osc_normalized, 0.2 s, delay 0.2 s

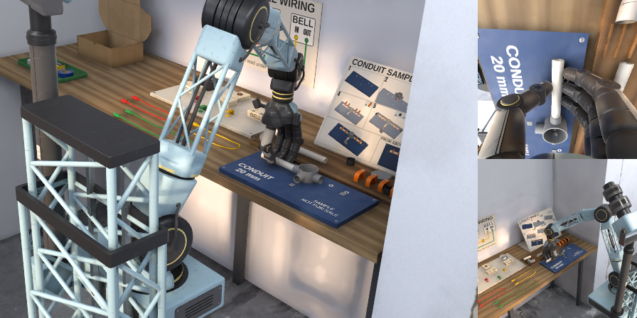R 647 159 40, 0 1 -100, 100 1 0, 15, tips 0 -20 176, 30 18 178, 0 18 178, -30 19 178. Base. Camera -760 -1022 896, 66 62 -43, 71 -71 5

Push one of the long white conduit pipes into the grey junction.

[0.001, -0.005, 0.007, 0.000, 0.000, 0.000, 0.75, 0.000, -0.010, 0.002, 0.000, 0.007, 0.001, 0.000, 0.007, 0.001, 0.000, 0.007, 0.001, 0.000, 0.000, 0.000]
